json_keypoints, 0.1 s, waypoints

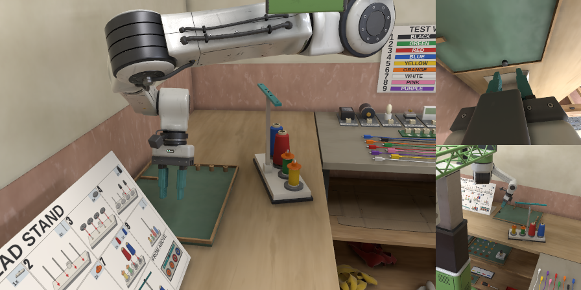R 713 -29 103, 1 35 -94, -100 -2 -2, 34. Base. Camera 426 712 548, 20 -90 -38, -98 -20 -4
{"arm": {"points": [711.4, -71.3, 215.6, 740.1, -28.6, 103.8, 686.2, -29.7, 102.6]}, "base": [0.0, 0.0, 0.000]}

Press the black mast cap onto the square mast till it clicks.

{"arm": {"points": [726.3, -39.9, 174.4, 754.8, 5.0, 63.6, 700.8, 5.0, 62.8]}, "base": [0.3, 0.0, 0.000]}
